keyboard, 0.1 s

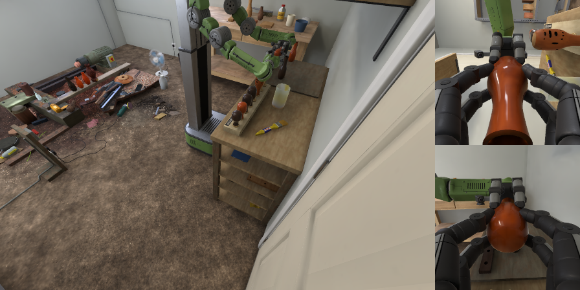R 368 458 1139, 49 0 87, 87 0 -49, 28, tips 20 -22 146, 18 22 146, -18 23 146, -18 -23 146. L 385 458 1169, -49 1 -87, 0 100 0, 32, tips 19 24 146, 18 -24 146, -18 -24 146, -18 24 146. Base. Camera 1514, 1 75 66, 100 -1 0

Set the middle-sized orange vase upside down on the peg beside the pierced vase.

R> r1 x15 L> r1 x14 thumb 0 11 4 index -1 -17 8 middle -1 -16 8 ring -1 16 8
